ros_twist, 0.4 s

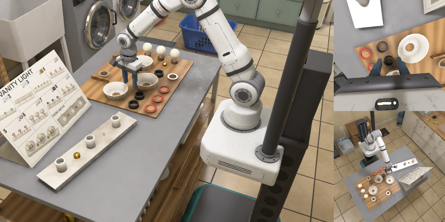R 576 -15 122, 0 0 -100, 98 -21 0, 42. Base. Camera -62 1081 1015, 29 -71 -64, -92 -40 2

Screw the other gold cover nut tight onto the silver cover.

twist: {linear: {x: -0.012, y: -0.237, z: 0.000}, angular: {x: 0.00, y: 0.00, z: 0.22}}
gripper: {position: 0.042}
cmd_vel: {linear: {x: 0.000, y: 0.000}, angular: {z: 0.000}}
